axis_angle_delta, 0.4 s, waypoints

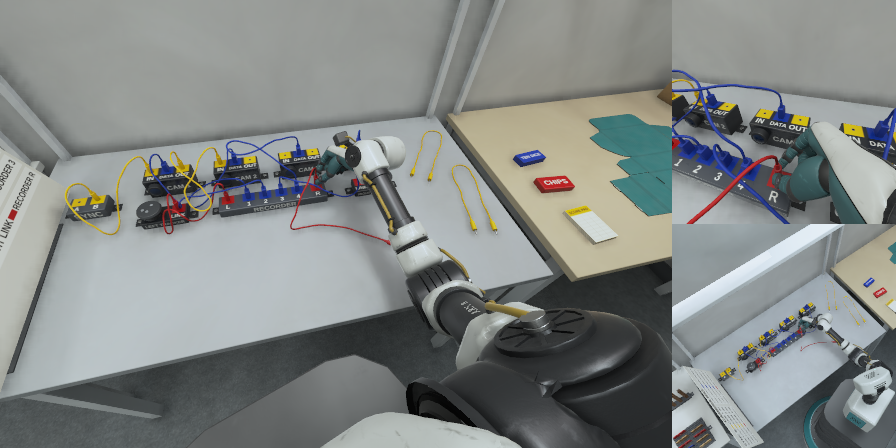R 614 -291 840, 16 58 -80, 96 -27 0, 0, tips 15 37 125, 16 59 126, 7 45 63, -10 43 56, -22 42 51. Base. Head -29 50. Camera 89 -41 1403, 52 -31 -80, -48 -88 3

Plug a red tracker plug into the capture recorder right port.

position: -0.1 0.0 -0.7; rotation: -0.64 0.73 -0.23 0.2; thumb: 0.1 0.8 -0.2; index: 0.1 -0.8 -0.2; middle: 0.0 0.0 0.0; ring: 0.0 0.0 0.0; little: 0.1 -0.1 0.0
base: 0.0 0.0 0.0
